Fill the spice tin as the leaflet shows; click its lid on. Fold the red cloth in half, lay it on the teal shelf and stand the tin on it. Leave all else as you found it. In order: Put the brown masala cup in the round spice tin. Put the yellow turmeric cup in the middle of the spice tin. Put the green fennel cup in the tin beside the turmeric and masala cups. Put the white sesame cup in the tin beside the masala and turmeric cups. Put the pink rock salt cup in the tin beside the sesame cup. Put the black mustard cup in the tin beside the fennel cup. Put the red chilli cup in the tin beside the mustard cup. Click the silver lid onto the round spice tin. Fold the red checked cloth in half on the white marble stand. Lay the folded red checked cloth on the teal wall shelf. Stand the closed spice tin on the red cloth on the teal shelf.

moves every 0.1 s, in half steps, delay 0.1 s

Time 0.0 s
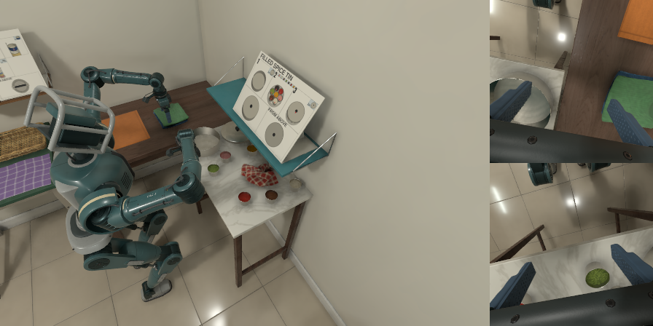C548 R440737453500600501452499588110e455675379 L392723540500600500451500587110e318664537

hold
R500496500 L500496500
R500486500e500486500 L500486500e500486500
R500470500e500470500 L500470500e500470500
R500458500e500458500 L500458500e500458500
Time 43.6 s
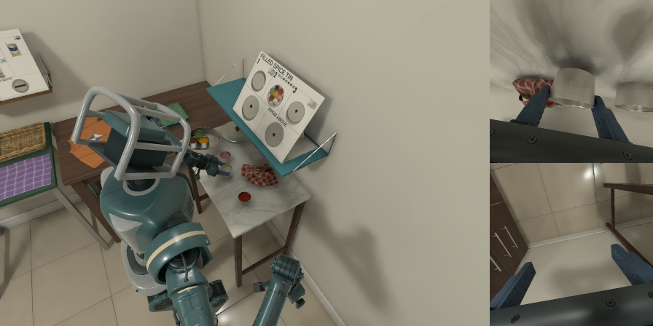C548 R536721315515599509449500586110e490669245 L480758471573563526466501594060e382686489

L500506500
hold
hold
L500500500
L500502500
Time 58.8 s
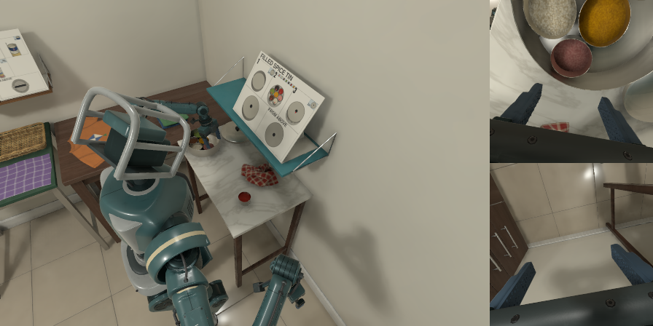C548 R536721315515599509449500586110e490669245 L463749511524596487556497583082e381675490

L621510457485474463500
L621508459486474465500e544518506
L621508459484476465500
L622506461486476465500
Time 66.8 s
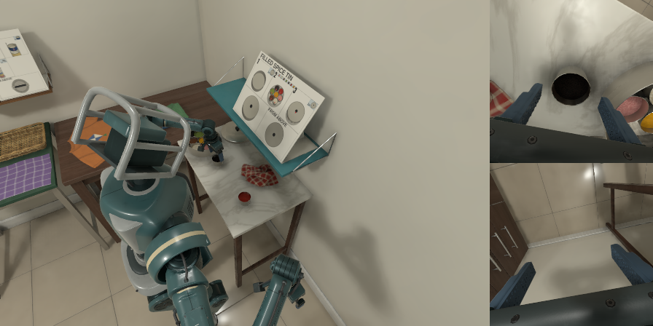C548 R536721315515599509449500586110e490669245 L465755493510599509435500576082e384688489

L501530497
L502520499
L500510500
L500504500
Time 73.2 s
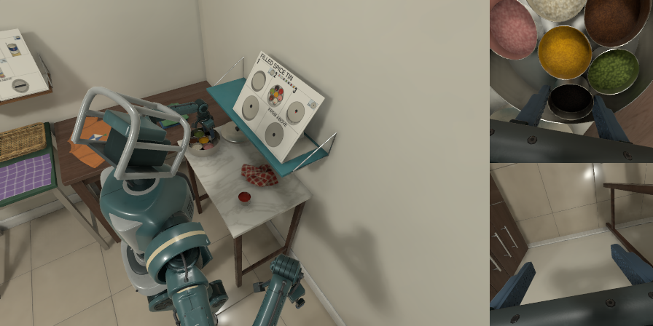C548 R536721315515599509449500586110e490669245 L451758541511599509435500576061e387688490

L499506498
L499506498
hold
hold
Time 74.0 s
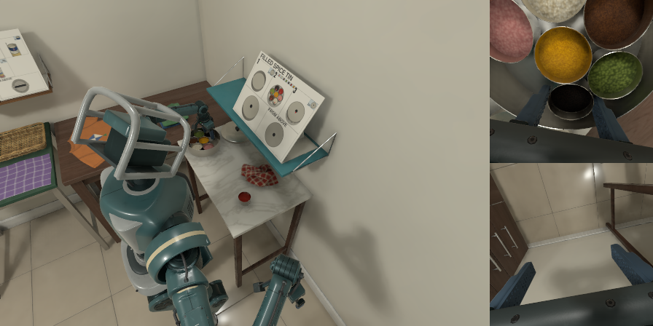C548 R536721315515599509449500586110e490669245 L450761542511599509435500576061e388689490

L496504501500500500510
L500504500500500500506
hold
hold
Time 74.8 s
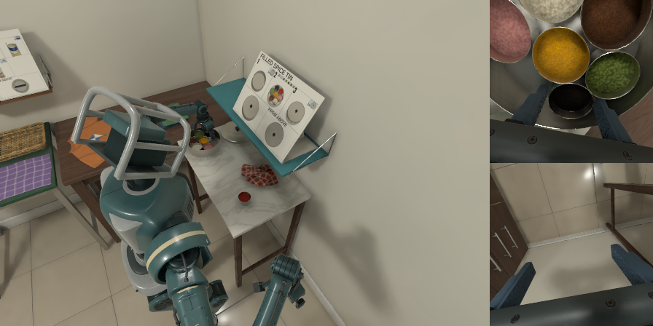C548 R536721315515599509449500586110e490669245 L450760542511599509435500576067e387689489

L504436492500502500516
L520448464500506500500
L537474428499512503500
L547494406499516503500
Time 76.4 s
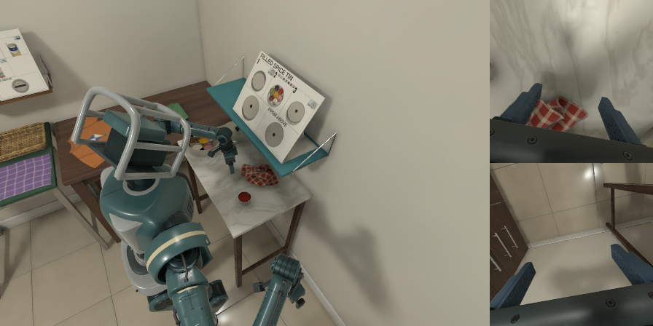C548 R536721315515599509449500586110e490669245 L486751468509600503476500597083e405697489

L551506394499518503500
L551506394498518501500
L550504397498518501500
L547504406498518501500
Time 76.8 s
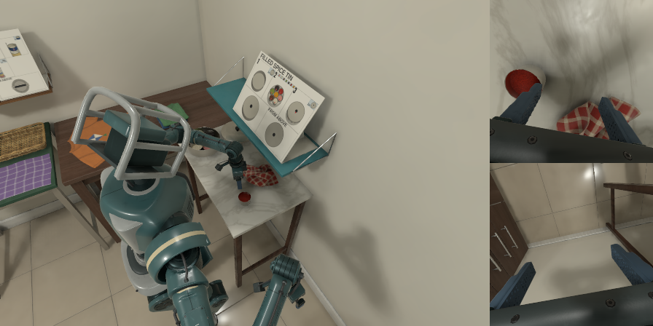C548 R536721315515599508449500586110e490669245 L497752445508600501489500599083e423704482

L540504423498514501500
L528502444500510500500
L516500465500506500500
hold
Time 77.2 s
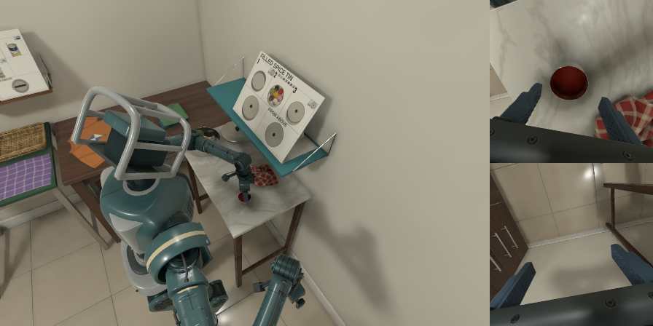C548 R536721315515599509449500586110e490669245 L504752430507600500499500600083e437708474

L501502496
hold
L500500500
hold
L501506502
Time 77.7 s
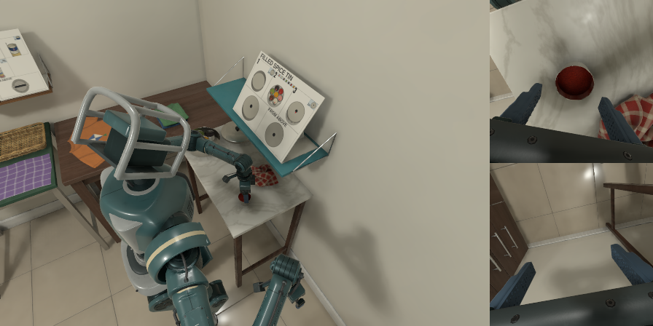C548 R536721315515599509449500586110e490669245 L504752429507600500500500600083e439708473

L501516502
L501528502
L501534502501500502500e497504499
L500528500
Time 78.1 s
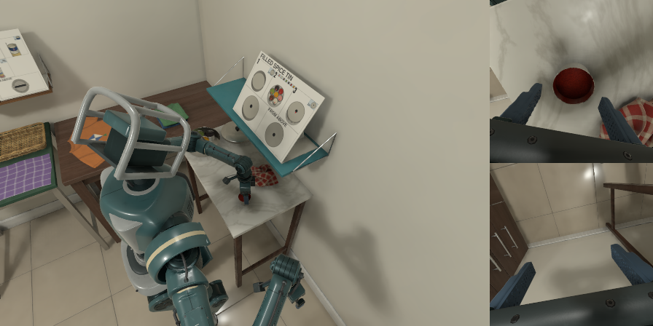C548 R536721315515599509449500586110e490669245 L504757429507600500499500600083e438709473

L500518500
L500512500
L500508500500500500475
hold
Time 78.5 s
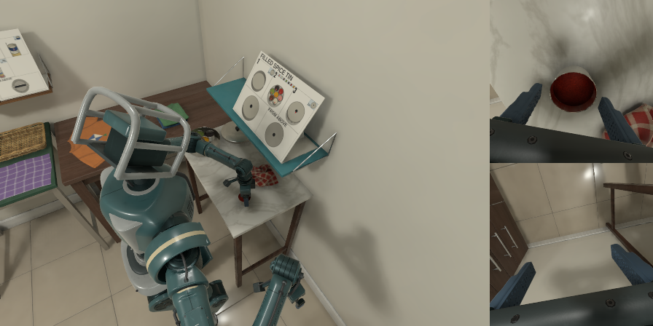C548 R536721315515599509449500586110e490669245 L505760430507600500499500600083e438710472

hold
hold
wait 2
L500498500500500500495
L500486500
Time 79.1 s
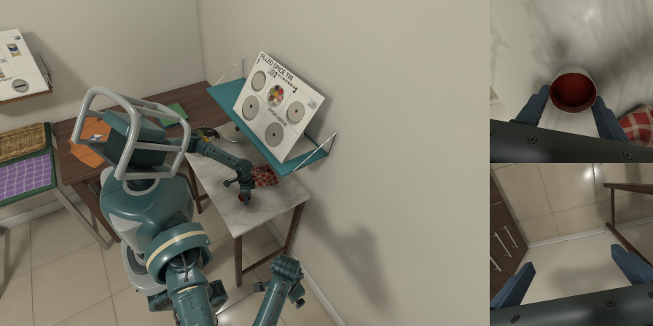C548 R536721315515599509449500586110e490669245 L505761429507600500499500600061e438710472

L501470502
L497446503
L491430511
L480442547
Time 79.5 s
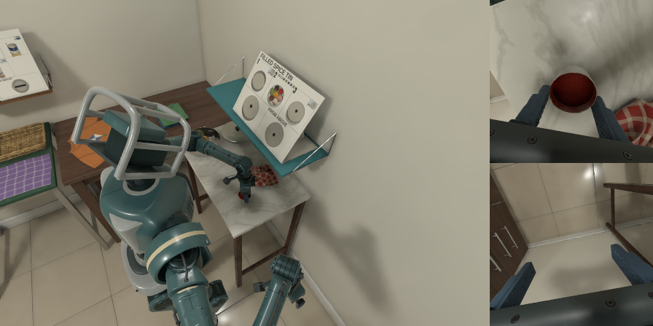C548 R536721315515599509449500586110e490669245 L504754430507600500499500600061e439708473

L465466584
L453486604
L449494612500498500500
L451496611
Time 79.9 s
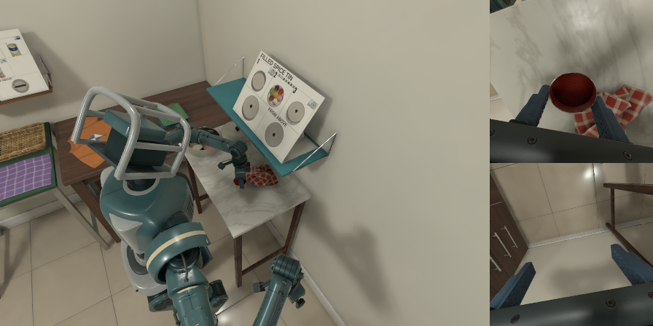C548 R536721315515599509449500586110e490669245 L497746445507600500499500600061e428702482

L450496614
L450496614500498500500
L450496614502498499500e427460520
L450496614502498499500e433462514
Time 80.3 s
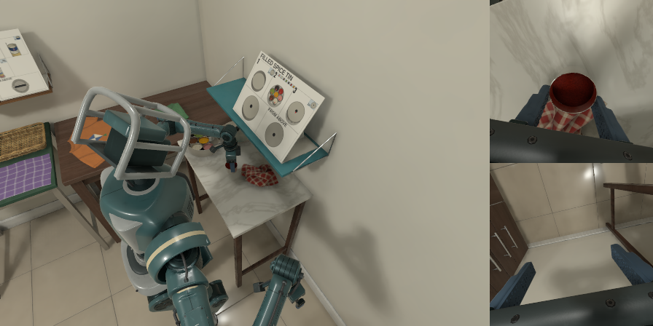C548 R536721315515599509449500586110e490669245 L486745470507600499498501600061e409696489

L451496611
L450496614
L448496616503498501500
L450496614
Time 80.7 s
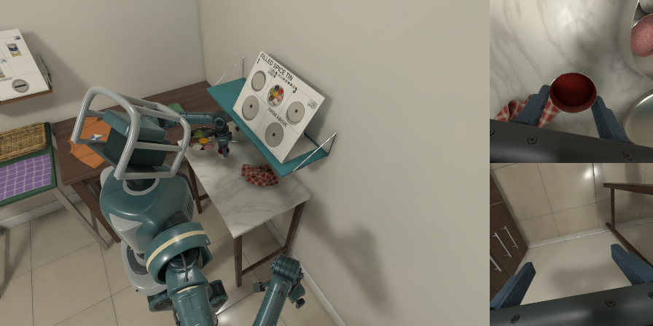C548 R536721315515599509449500586110e490669245 L476744495507600499497501600061e396689491

L451496611502498499500
L454496602
L460496589
L471496565
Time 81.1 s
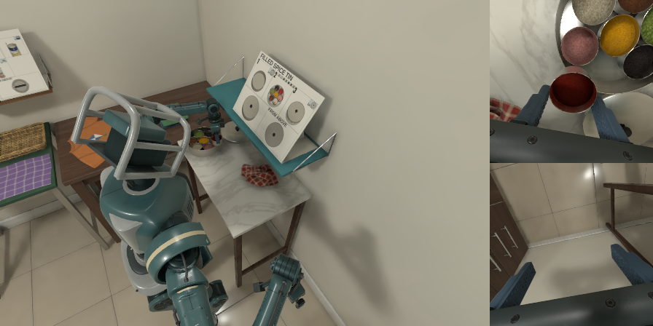C548 R536721315515599509449500586110e490669245 L465744519507600500496501600061e391686491

L483498537
L493500517
hold
hold
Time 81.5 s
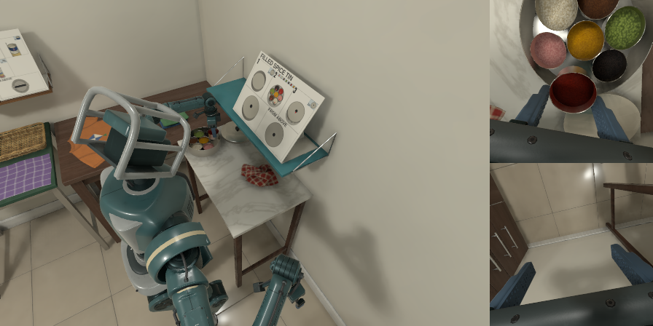C548 R536721315515599509449500586110e490669245 L461743528507600500496500600061e391685491

hold
L500510500
L501520502
L501524502
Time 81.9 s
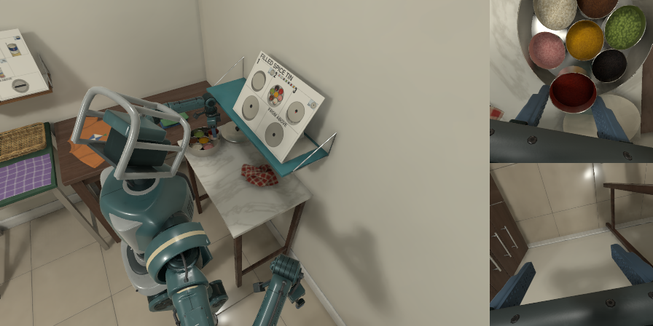C548 R536721315515599509449500586110e490669245 L461745529507600500496500600061e391686491

L501522502
L498514501
hold
hold
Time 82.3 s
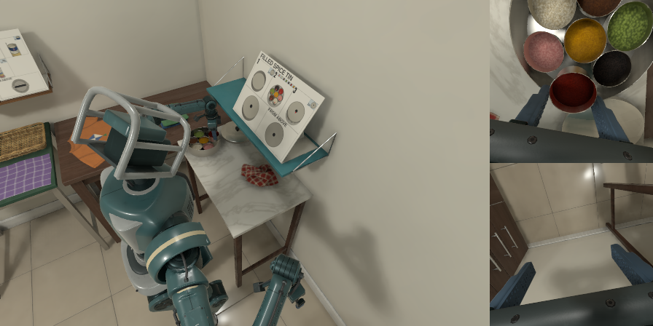C548 R536721315515599509449500586110e490669245 L461749529507600500496500600061e392687491

hold
L500500500
L500502500
L500506500
L500508500
L500508500
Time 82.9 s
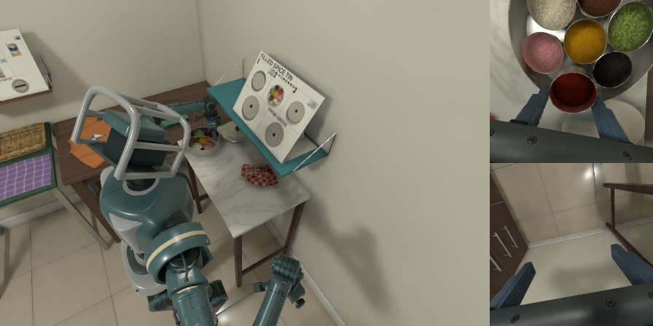C548 R536721315515599509449500586110e490669245 L461749529507600500496500600061e392687491

L501510502
L501510502
L500510500
L500510500
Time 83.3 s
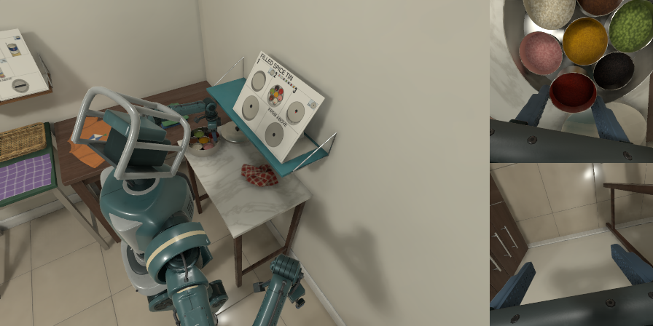C548 R536721315515599509449500586110e490669245 L461752529507600500496500600061e392688490

L500510500
L500510500
L500510500
L500510500
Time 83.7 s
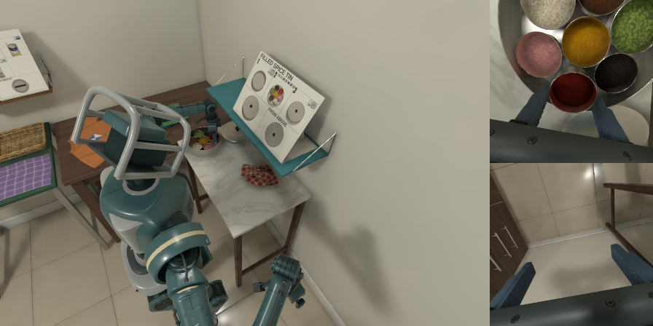C548 R536721315515599509449500586110e490669245 L461754529507600500496500600061e393689490

L500510500
L500510500
L500510500
L500510500
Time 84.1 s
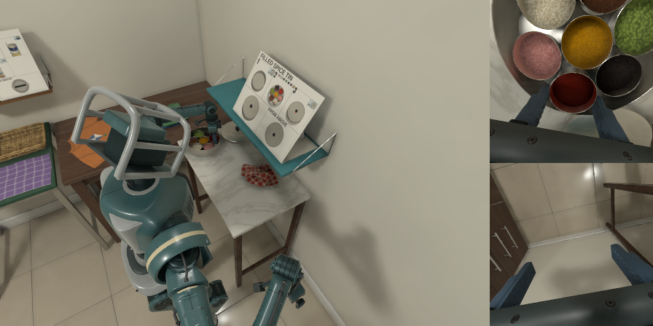C548 R536721315515599509449500586110e490669245 L461756529507600500496500600061e393690490

L500510500
L500510500
L500508500
L500508500
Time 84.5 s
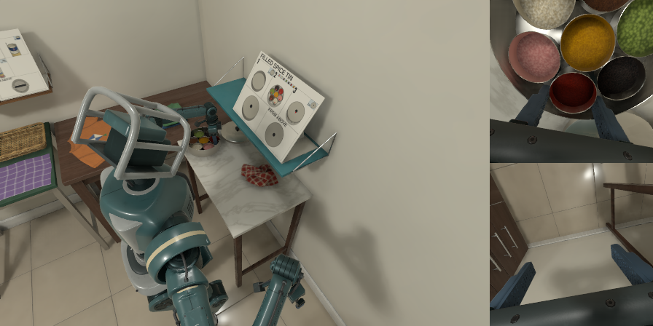C548 R536721315515599509449500586110e490669245 L461758529507600500496500600061e393691490

L500506500
L500504500
hold
hold
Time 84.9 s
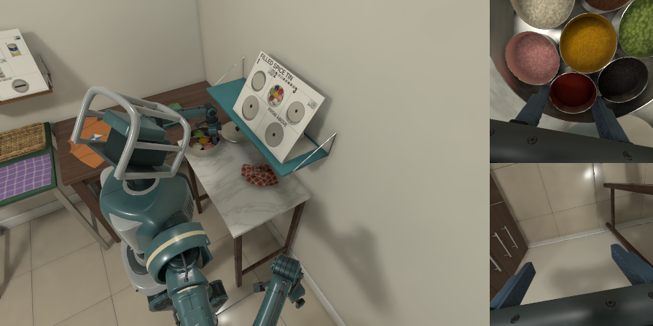C548 R536721315515599509449500586110e490669245 L461760529507600500496500600061e394691490

hold
L499504498
L499510498
hold
L500506500501498502510
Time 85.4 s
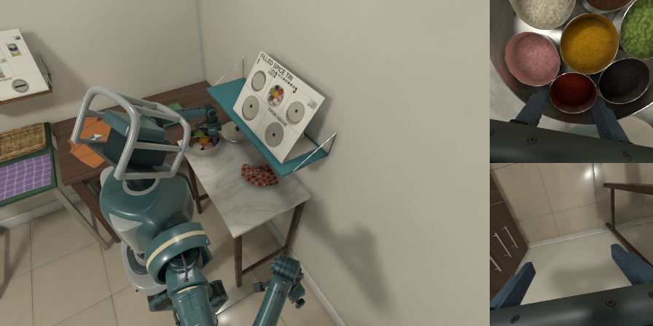C548 R536721314515599509449500586110e490669245 L461760529507600500496500600061e394692490

L500506500501500502506e501494502
L500506500500500500500
hold
L499498498
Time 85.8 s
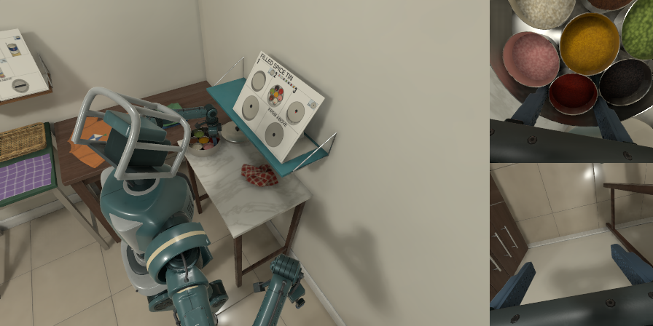C548 R536721315515599509449500586110e490669245 L461761529507600500495500600067e394691490

L500488500501500496500
L500474500501500491500
L498456501503496484500
L501444504502490476488
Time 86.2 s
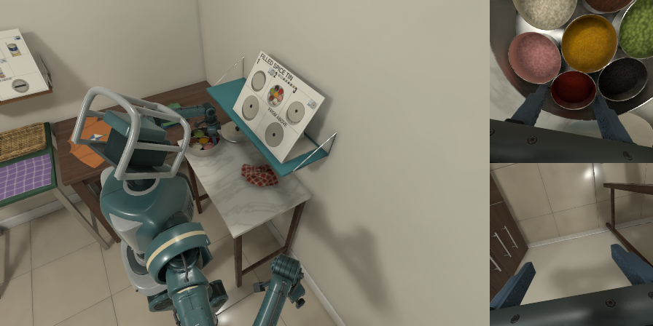C548 R536721315515599509449500586110e490669245 L461757529511599501495500600067e392690490

L512452511506476468500
L525472519509460465500
L534486526513450464500
L538494532515448463500
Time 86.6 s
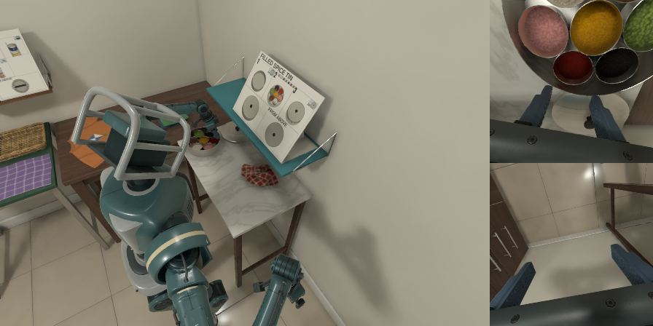C548 R536721315515599509449500586110e490669245 L464749532533594512472498596055e382684489

L544500536518446465500
L548506543518446466500
L558514548520446472500
L567518554521444476500
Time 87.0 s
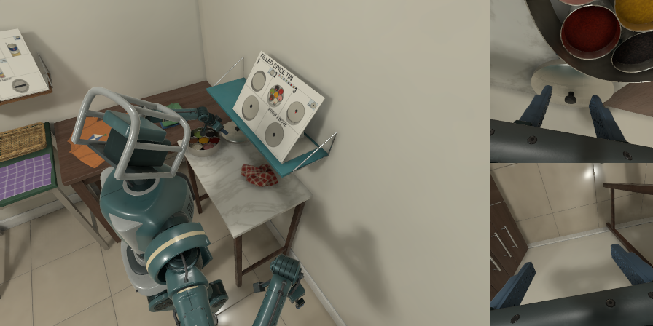C548 R536721315515599509449500586110e490669245 L474749540545580540436498577055e381686489

L565520554523446480500
L555518549520452485500
L539512535515464489500
L524508521510478492500
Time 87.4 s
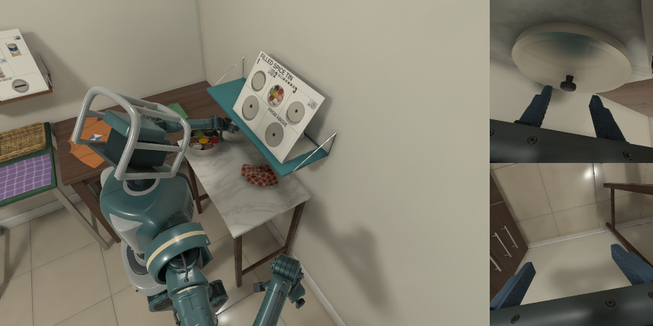C548 R536721315515599509449500586110e490669245 L488753551536566566412500548055e397700487

L510504511505488496500
hold
hold
hold
L501506504501500502492
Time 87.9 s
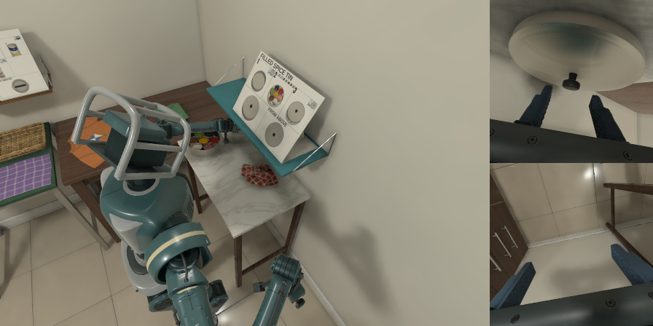C548 R536721315515599509449500586110e490669245 L490753553532563570409501541055e403704485

L506514511499500503500
L511524520497502503500
L513530525494502502500
L510526522494500502500
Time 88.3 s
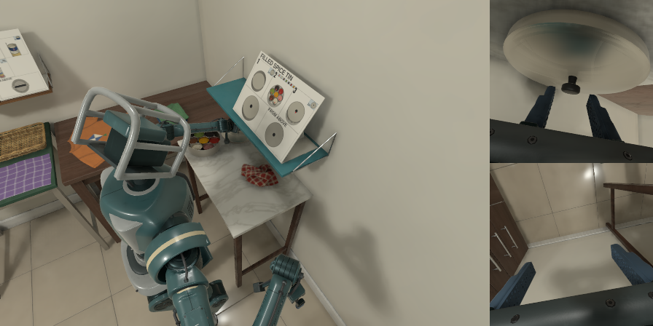C548 R536721315515599509449500586110e490669245 L491756555532564570409500542047e407705485

L510518516
L505510509
L501506504500500500460
L501502502500500500460
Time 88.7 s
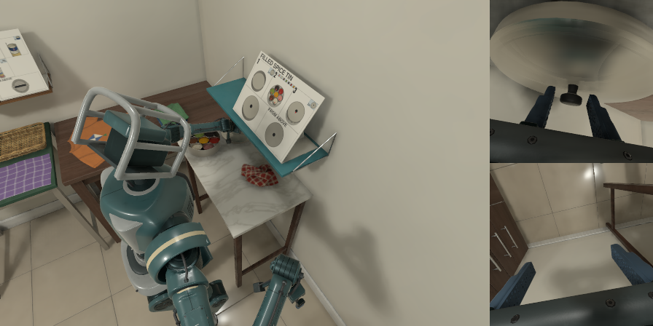C548 R536721315515599509449500586110e490669245 L493761559531566568409500542047e413706484

L500500500500500500460
L500500500
hold
hold
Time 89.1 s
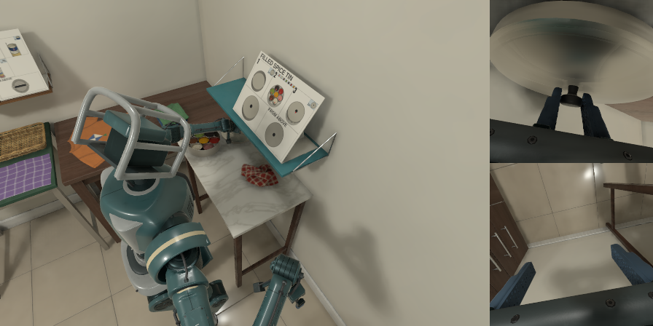C548 R536721315515599509449500586110e490669245 L493761559531567568409500542029e413706484

L500498500
L500488500
L500476500500504500500e491484511
L500466500500516500500
L499464498500528500500
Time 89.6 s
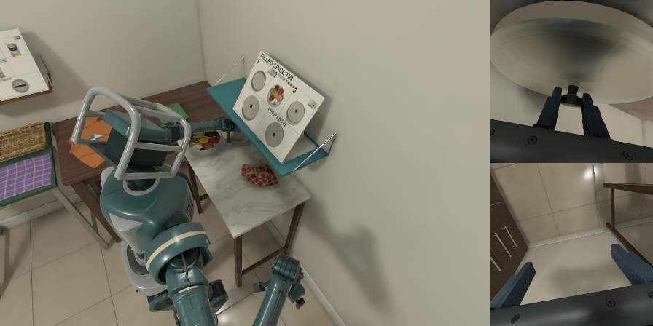C548 R536721315515599509449500586110e490669245 L493759559532567567410500543029e412705485

L497462497500538500500
L497464497500542500500
L497464497500544500500
L496464495500542500500
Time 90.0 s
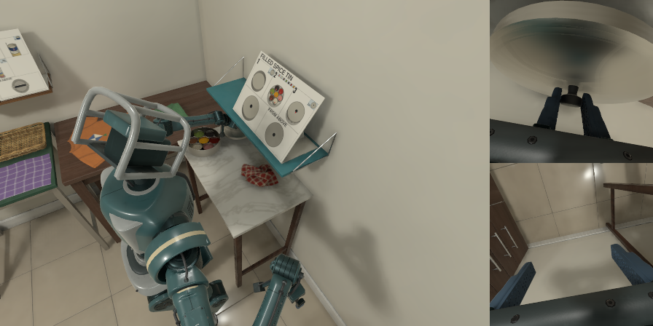C548 R536721315515599509449500586110e490669245 L493751559548567557424499565029e403699488

L489464491502540499500
L476468485502536499500
L452478470500522500500
L431486458500508500500
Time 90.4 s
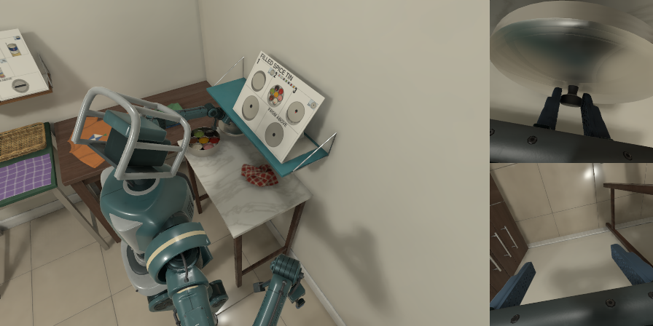C548 R536721315515599509449500586110e490669245 L490744556563567540447499585029e396693490

L422492450
L420496449500502500500
L420500449
L420500451
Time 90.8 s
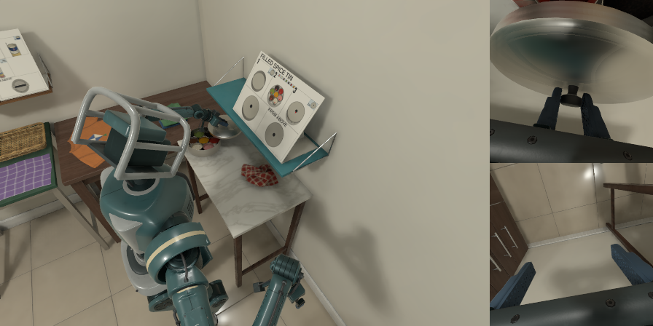C548 R536721315515599509449500586110e490669245 L473743547564567538450499587029e377683488

L420502451
L420502451
L425502451
L430502456
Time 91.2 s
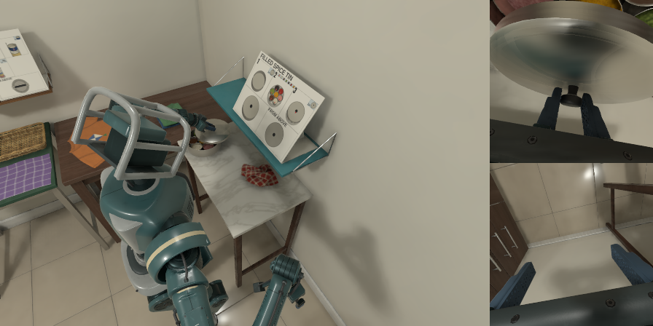C548 R536721315515599509449500586110e490669245 L456743537564567538450499586029e365666484

L449502467
L468502479
L486502490
hold
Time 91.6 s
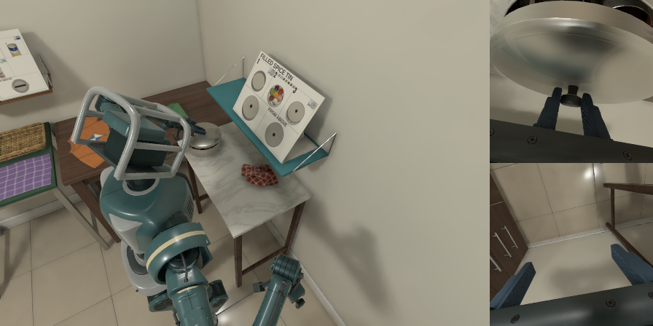C548 R536721315515599509449500586110e490669245 L444743530564566538450499586029e357660478

hold
hold
L500502500
L498506501
L498508501
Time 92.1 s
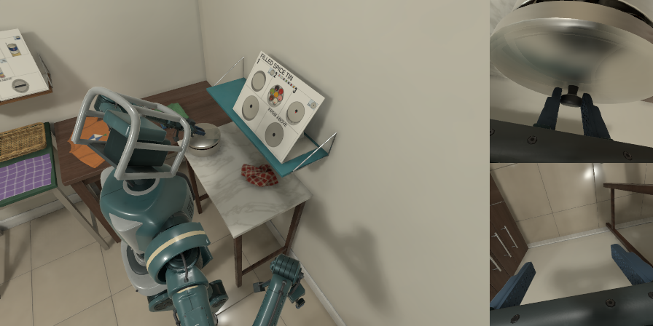C548 R536721315515599509449500586110e490669245 L444744529564567538450499586029e357661478

L499510498
L499510498
L500510500
L500512500
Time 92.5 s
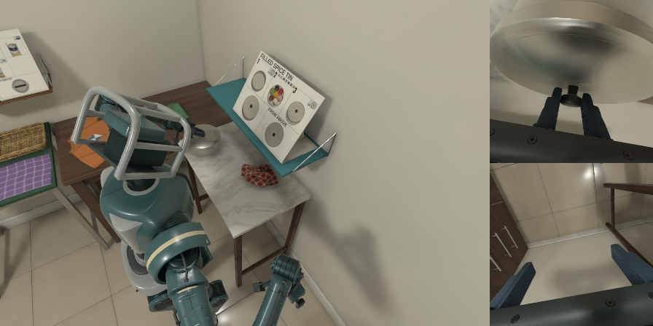C548 R536721315515599509449500586110e490669245 L444746529564567538450499586029e357663478

L500510500
L498508501
L497508499
L499506498
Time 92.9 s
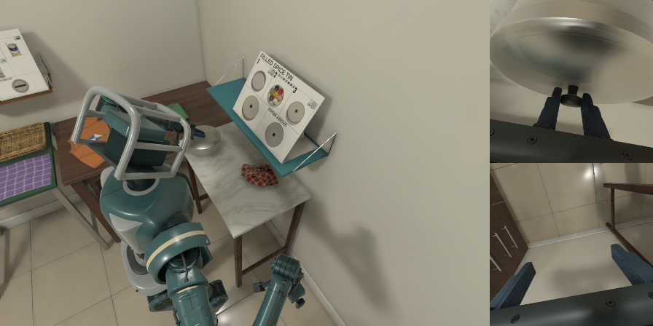C548 R536721315515599509449500586110e490669245 L444748529564567538450499586029e357665478

hold
L500500500498500501500
hold
hold
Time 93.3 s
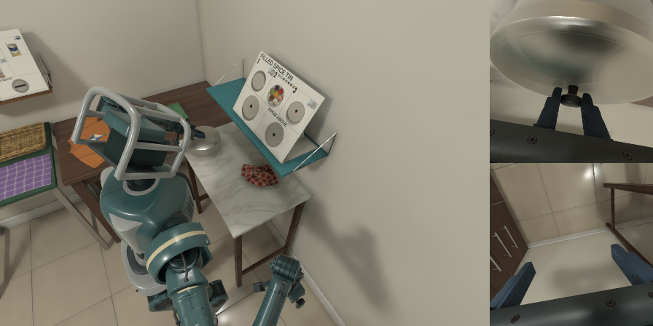C548 R536721315515599509449500586110e490669245 L444749529564567538450499586029e357665479

hold
L499502498
L499508498
L499512498
